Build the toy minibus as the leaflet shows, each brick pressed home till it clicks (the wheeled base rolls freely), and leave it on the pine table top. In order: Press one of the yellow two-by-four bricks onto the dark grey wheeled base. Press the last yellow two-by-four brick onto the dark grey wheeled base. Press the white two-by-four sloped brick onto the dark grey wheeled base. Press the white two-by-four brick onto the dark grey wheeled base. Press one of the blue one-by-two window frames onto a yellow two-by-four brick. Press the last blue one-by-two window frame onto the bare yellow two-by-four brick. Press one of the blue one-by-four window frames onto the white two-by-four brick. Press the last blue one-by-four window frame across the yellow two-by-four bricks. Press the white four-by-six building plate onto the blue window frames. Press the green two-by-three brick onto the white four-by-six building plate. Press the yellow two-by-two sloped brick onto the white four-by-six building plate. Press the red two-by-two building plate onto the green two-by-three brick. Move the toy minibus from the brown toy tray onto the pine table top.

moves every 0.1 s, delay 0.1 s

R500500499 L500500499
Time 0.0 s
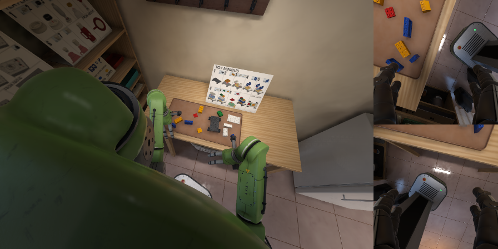C562 R542665286490599510599510498126t518426647i518574647m482574647r482426647e541627206 L468671339511599503504502400126t518574647i518426647m482426647r482574647e461634264 E535562

E490497
E466490
E438482
E422477
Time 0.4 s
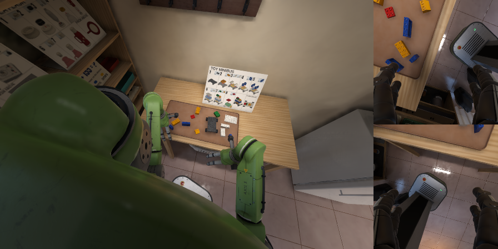C561 R538665288490599510599510505126t518426647i518574647m482574647r482426647e542627209 L461672337511599503510502401126t518574647i518426647m482426647r482574647e459634262 E531560

E430479
hold
hold
hold
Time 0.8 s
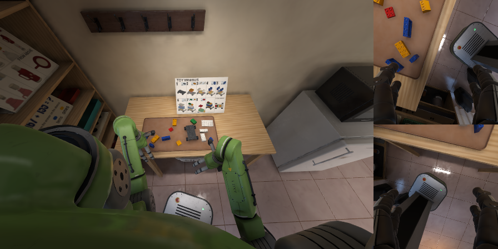C556 R522666297487599507595510531126t518426647i518574647m482574647r482426647e547628222 L435673323510599506536502407126t518574647i518426647m482426647r482574647e452636250 E516556

hold
hold
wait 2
B502499503
B508494514
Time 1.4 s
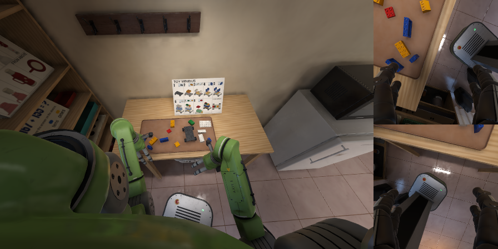C556 R521667297487599506594510532126t518426647i518574647m482574647r482426647e547628222 L434673322510599506538502407126t518574647i518426647m482426647r482574647e452636250 E515556

B517486531
B527478548
R505501503 B535473561
B540470567
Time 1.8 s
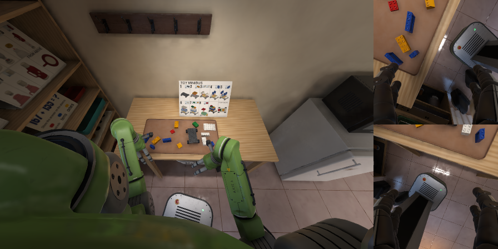C555 R522666298488599507594509532126t518426647i518574647m482574647r482426647e547629222 L435673323510599507538502407126t518574647i518426647m482426647r482574647e453636251 E515556

B540470568
B536473562
B528479550
B519486534
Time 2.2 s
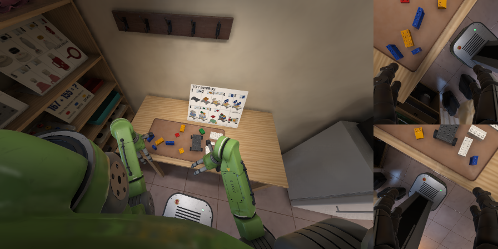C556 R520667297487599506594511532126t518426647i518574647m482574647r482426647e543628219 L433673322509599506538502407126t518574647i518426647m482426647r482574647e448636248 E515556

hold
hold
hold
hold
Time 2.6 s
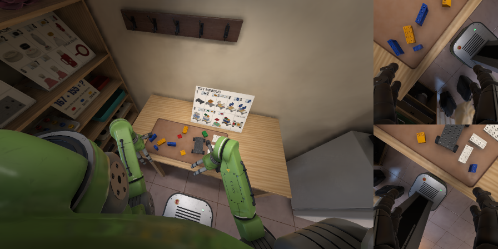C556 R520666297487599506594510532126t518426647i518574647m482574647r482426647e547628221 L433673322510599506538502407126t518574647i518426647m482426647r482574647e452636249 E515556

hold
hold
hold
hold
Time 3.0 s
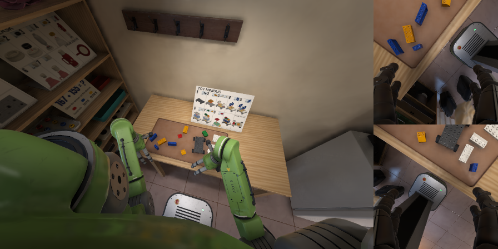C556 R521666297487599506594510532126t518426647i518574647m482574647r482426647e547628222 L434673322510599506538502407126t518574647i518426647m482426647r482574647e452636250 E515556

L499499499
hold
hold
R508499508503504497500t500505500i500495500m500495500r500505500 L502497506501499498500t500494500i500506500m500506500r500494500
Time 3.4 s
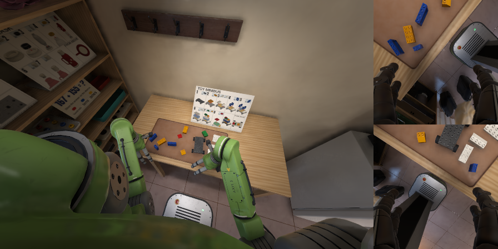C556 R521666297487599506594510532126t518426647i518574647m482574647r482426647e547628223 L434673322510599506538502407126t518574647i518426647m482426647r482574647e452636250 E515556

R519499519507508493500t500511500i500489500m500489500r500511500 L506495515503498495500t500489500i500511500m500511500r500489500e497495508
R534495534513514489500t500511500i500489500m500489500r500511500 L509489527505496492500t500489500i500512500m500512500r500488500
R546491544519518485500t500509499i500489499m500489499r500511499 L511484535507494489500t500491500i500511500m500511500r500489500
R552483549523521483500t500506500i500489500m500489500r500511500 L512479540508493486500t500494500i500511500m500511500r500489500
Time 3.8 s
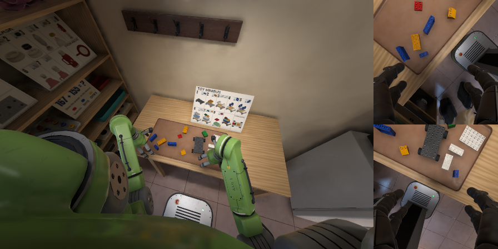C556 R531666308500598520598496519109t518438647i518562647m482562647r482438647e546630224 L436671331517598511542503409109t518562647i518438647m482438647r482562647e451635254 E515556

R554476549525521483500t500505500i500489500m500489500r500511500 L513475540508493485500t500495500i500511500m500511500r500489500
R552469546526520484500t500506500i500490500m500490500r500511500 L512471538507494485500t500495500i500511500m500511500r500489500
R551464543527518485500t500507500i500496500m500496500r500504500 L511469536507494486500t500493500i500511500m500511500r500489500
R547458539528516486500t500508500i500496500m500496500r500504500 L510469532507494487500t500492500i500511500m500511500r500489500
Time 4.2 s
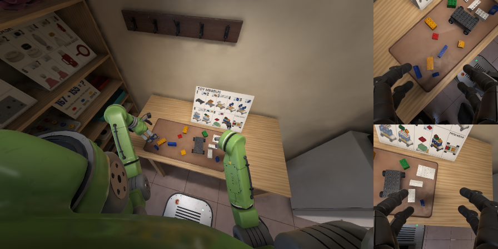C556 R553655328530583547595474485088t518445647i518549647m482549647r482451647e545634228 L442660347535591523550502414088t518555647i518451647m482451647r482549647e447631264 E515556

R544453535529514487500t500499500i500495500m500495500r500505500 L509471526506495488500t500491500i500512500m500512500r500488500
R539449532530511488500t500509500i500478498m500478498r500522498 L506478517504496491500t500491500i500512500m500512500r500488500
R535447529530509489500t500502500i500499500m500499500r500501500 L503486510503497494500t500491500i500505500m500505500r500495500
R530444525530507489500t500507500i500497500m500497500r500503500 L502493504t500492500i500505500m500505500r500495500
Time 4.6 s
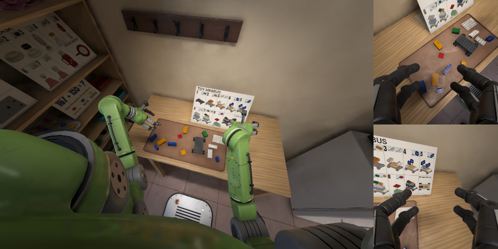C556 R571635343552554566585470457068t518453647i518537646m482537646r482463646e545637233 L445650357546583531556500417063t518544647i518465647m482465647r482535647e443628271 E515556

R525442522530505489500t500500499i500510500m500510500r500489500 Lt500490500i500504500m500504500r500496500
R518441519529501490500t500499500 Lt500497499i500507499m500507499r500493499
R513442517528499490500t500498500r500494500 Lt500487497i500521494m500521494r500479494
R507443515527496490500 Lt500496500i500500499m500500499r500500499
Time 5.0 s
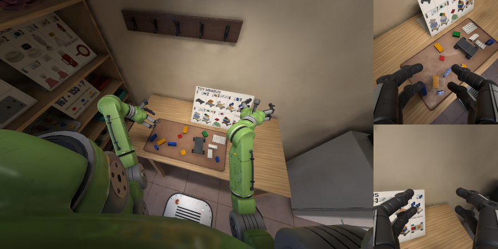C556 R581611353561517577579480442075t518454647i518545646m482545646r482455646e545639237 L446649358547582533557500418048t518535646i518471646m482471646r482529646e443628272 E515556

R502445513526494490500 Lt500491499i500507499m500507499r500493499
R496448511524491491500 Lt500502502i500490503m500490503r500510503
R491451509521489491500 Lt500502501
R486455508519486491500
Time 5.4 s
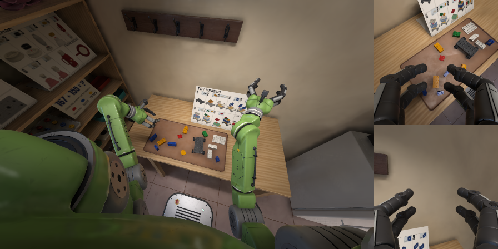C556 R581588359554482582582490444077t518453647i518546646m482546646r482454647e545640241 L446649358547582533557500418038t518528646i518475646m482475646r482525646e443628272 E515556

R482460507517485491500
R478467507514483491500 Lt500501500
R477472507511483491500
R482482504507487493500
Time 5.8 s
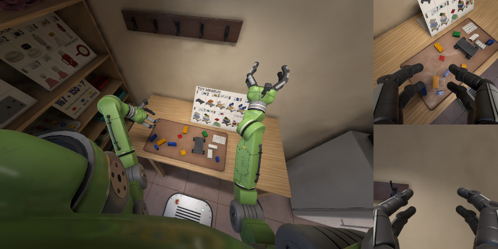C556 R572572363532459585591489460077t518453647i518546646m482546646r482454647e546640244 L446649358547582533557500418044t518530647i518470647m482470647r482530647e443628272 E515556

R488490501504491496500
R490496501502493497500e501493498
R491496501501494497500e501491497 L500499498
R492496501501494497500e500481493
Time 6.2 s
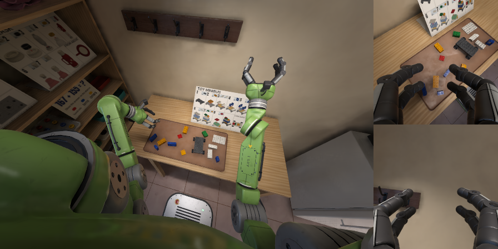C556 R567568365519453586595485472077t518453647i518546646m482546646r482454647e547637244 L446649358547582533557500418045t518530647i518470647m482470647r482530647e443628272 E515556

R493497501501494497500e499465486
R492496500502494498500e498452483
R486495501501491496500e499452486
R480495502499487495500e500466495
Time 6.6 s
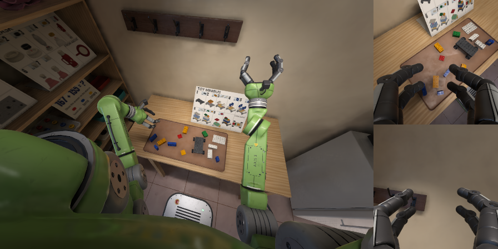C556 R563567365510451586596482479077t518453647i518546646m482546646r482454647e546624239 L446649358547582533557500418045t518530647i518470647m482470647r482530647e443628272 E515556

R477501505497485494500e501482501
R477507507494483494500e502492505
R477513507491482493500e503497506
R479520506488483493500e503498506
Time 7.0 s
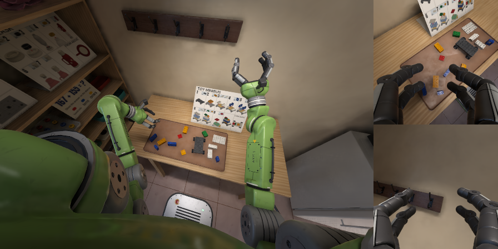C556 R553568368487456589596474501077t518453647i518546646m482546646r482454647e547615239 L446649358547582533557500418045t518530647i518470647m482470647r482530647e443628272 E515556

R482524504486485493500e503498506
R486528503483486494500e504498507
R491534502480488495500e504498507
R496538500478490495500e504498507
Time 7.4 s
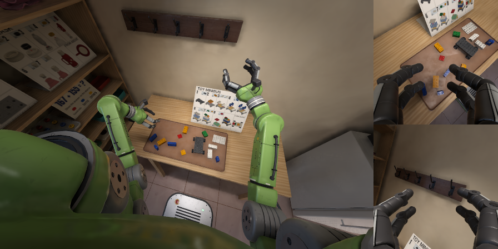C556 R545580371465477591591468527077t518453647i518546646m482546646r482454647e548614241 L446649358547582533557500418045t518530647i518470647m482470647r482530647e443628272 E515556

R502542498476492495500e505499507
R507544496475495495500e505500507
R512546493473498496500e505504508 Le500500501
R518546490472500496500e506506509 Le500499500
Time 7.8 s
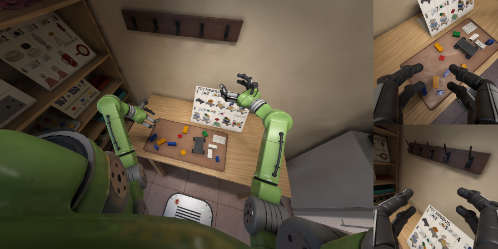C556 R546599370456510589586475545077t518453647i518546646m482546646r482454647e550614244 L446648358547582533557500418045t518530647i518470647m482470647r482530647e443628272 E515556

R523546486472503496500
R528545482471506496500
R533544478470508495500
R538542474471511495500
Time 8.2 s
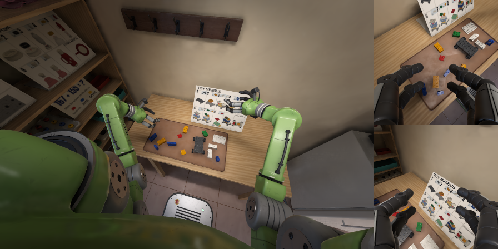C556 R556618364462547580587490548077t518453647i518546646m482546646r482454647e552613246 L446647358547582533557500418045t518530647i518470647m482470647r482530647e443626272 E515556

R540538472472513495500
R538531472475513495500
R532522476480511495500
R523514482486508496500
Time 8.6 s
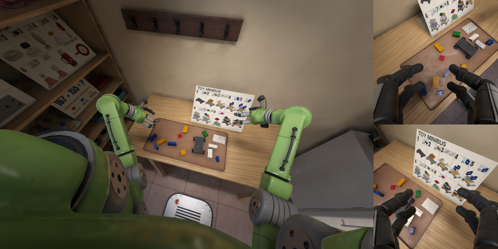C556 R573634352478575562594500534077t518453647i518546646m482546646r482454647e554610247 L446647358547582533557500418045t518530647i518470647m482470647r482530647e443627272 E515556

R513507489492505497500
R505502494
hold
R499499499500500500500
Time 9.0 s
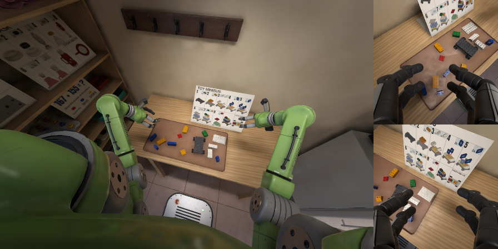C556 R578637348484582555596500528077t518453647i518546646m482546646r482454647e554609248 L446647358547582533557500418045t518530647i518470647m482470647r482530647e443627272 E515556

hold
hold
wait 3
R500501499 L500500498
R500505499e501508501 L500504498e500505500
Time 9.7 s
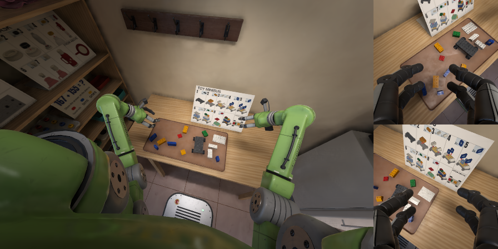C556 R578637349484582555596500528077t518453647i518546646m482546646r482454647e554609248 L446647358547582533557500418045t518530647i518470647m482470647r482530647e443627272 E515556

R500511499e501514501 L500511499e500512500
R500517499e500520501 L501518499e500519501
R500523499e500523500 L501523499e500523500
R500528499e500526500 L500528499e500526499
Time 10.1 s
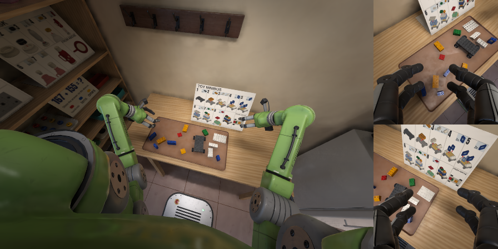C556 R578637349484582555596500528077t518453647i518546646m482546646r482454647e555609249 L446647358547582533557500418045t518530647i518470647m482470647r482530647e443625272 E515556

R500528499e500526500 L500528499e500526500
R500526498e500526500 L500526499e500526500
R500524498e500524500 L500523499e500525500
R500522499e500523501 L500522499e500523501
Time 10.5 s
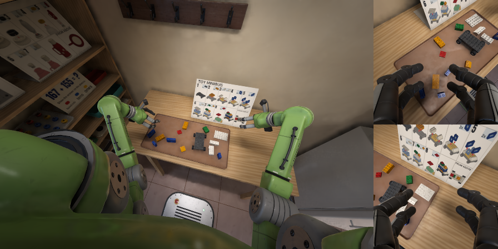C556 R578639349484582555596500528077t518453647i518546646m482546646r482454647e554609248 L446649358547582533557500418045t518530647i518470647m482470647r482530647e443626271 E515556

R500521499e500522501 L500521499e500522501
R500522499e500523501 L500523499e500523500
R500523499e500523500 L500523499e500523500
R500521499e500522501 L500521498e500522500
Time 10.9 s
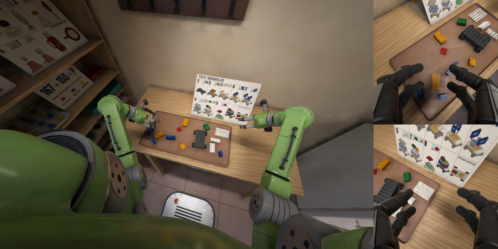C556 R578639349484582555596500528077t518453647i518546646m482546646r482454647e554609248 L446649358547582533557500418045t518530647i518470647m482470647r482530647e443626272 E515556

R500521499e500522500 L500520499e500522500
R500521499e500522501 L500521499e500522501
R500521498e500522501 L500521499e500522501
R500516499e501520501 L500516499e499520502
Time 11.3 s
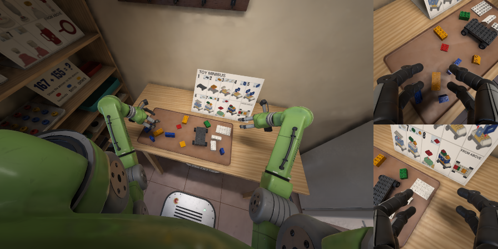C556 R578639349484582555596500528077t518453647i518546646m482546646r482454647e554610248 L446649358547582533557500418045t518530647i518470647m482470647r482530647e443626272 E515556

R500510499e501514502 L500510499e499514502
hold
hold
hold
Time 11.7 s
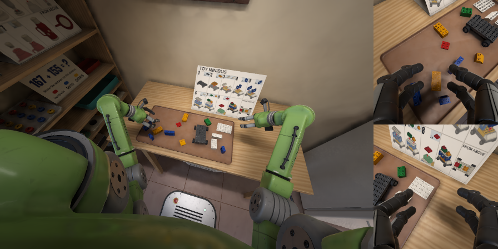C556 R578638349484582555596500528077t518453647i518546646m482546646r482454647e555610248 L446647358547582533557500418045t518530647i518470647m482470647r482530647e443627272 E515556

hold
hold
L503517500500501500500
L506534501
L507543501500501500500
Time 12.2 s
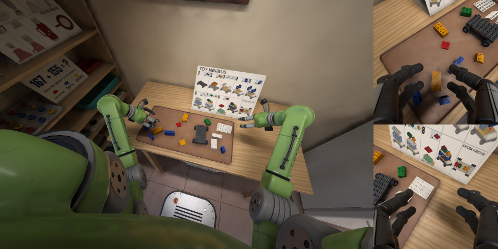C556 R578638349484582555596500528077t518453647i518546646m482546646r482454647e554610249 L446650358547582532556500417045t518531647i518470647m482470647r482530647e443628272 E515556

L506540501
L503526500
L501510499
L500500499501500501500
